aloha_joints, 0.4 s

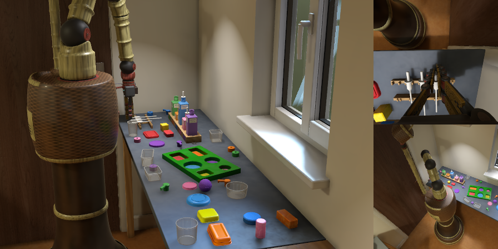R joints -49 34 52 83 -1 11 55, 343 364 813, 1 0 -100, 7 100 0, 6. Torso joints 395. Camera -247 -2188 1633, 32 89 -32, 94 -34 0
[-0.862, 0.587, 0.900, 1.454, -0.018, 0.191, 0.951, 0.04, 0.395]

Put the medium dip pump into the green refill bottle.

[-0.782, 0.446, 0.852, 1.534, 0.238, 0.343, 0.846, 0.00, 0.395]
